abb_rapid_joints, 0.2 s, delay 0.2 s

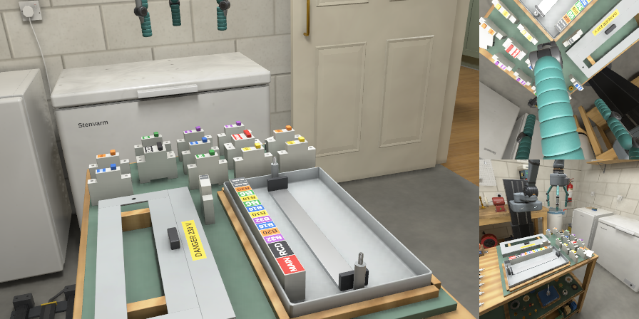R joints -21 8 16 92 -25 85 -13, 543 127 322, 0 0 -100, 0 -100 0, 128. Torso joints 872. Base. Camera 438 -685 428, 21 89 -40, 97 -25 -5
MoveAbsJ [-20.6,8.4,15.7,92.3,-24.7,85.4,-12.6], vmax, fine, tool0;
g_MoveTo 128.0;
Set_torso [872.4];
Set_base [0.0,0.0,0.0];

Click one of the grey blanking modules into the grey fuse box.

MoveAbsJ [-18.7,8.8,20.5,85.9,-28.5,94.2,-11.1], vmax, fine, tool0;
g_MoveTo 88.0;
Set_base [0.0,0.5,0.0];
